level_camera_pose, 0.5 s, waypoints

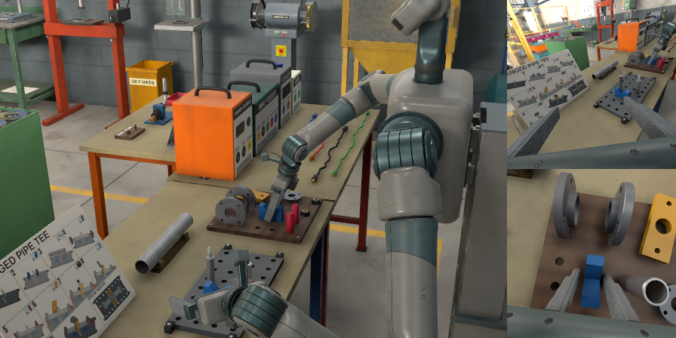R 47 966 1924, -30 95 11, 32 0 95, 48. L -105 725 1091, -42 41 81, 89 0 46, 128. Base. Camera 986, 0 38 92, 100 1 0
R512741731470595511532500595048 L474681523458541581589500546128 B500500500

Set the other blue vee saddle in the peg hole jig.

R512741731470595510532500595000
